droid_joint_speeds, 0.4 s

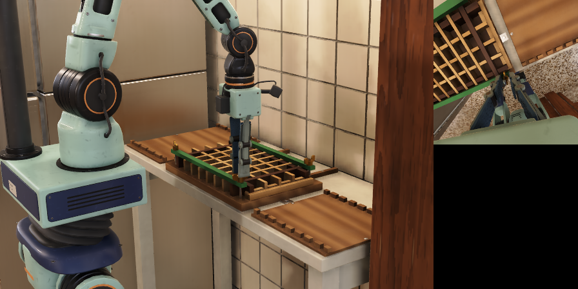R joints -7 11 -21 135 7 35 -10, 347 -74 92, 0 0 -100, -17 -99 0, 20. Torso joints 424. Base. Camera -465 -1295 590, 50 81 -29, 85 -53 -3

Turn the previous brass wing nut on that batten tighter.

[0.00, 0.02, 0.01, 0.03, 0.02, -0.07, -0.01, 0.85, 0.000, 0.000, 0.000, 0.000]
